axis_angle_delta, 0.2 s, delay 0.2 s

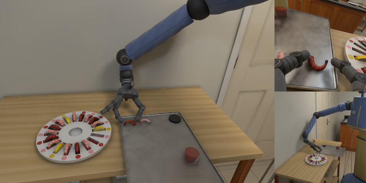R 664 -222 41, -50 76 -42, 78 60 17, 93, tips 0 -35 175, 15 124 157, -15 37 178. Base. Camera 343 381 567, 37 -79 -49, -89 -45 3

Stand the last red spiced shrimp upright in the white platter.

position: 0.0 -0.1 -0.9; rotation: -0.21 0.26 0.94 0.5; gripper: 9.4; index: 0.0 0.2 -0.2; middle: 0.0 0.0 0.0
base: 0.0 0.0 -0.1
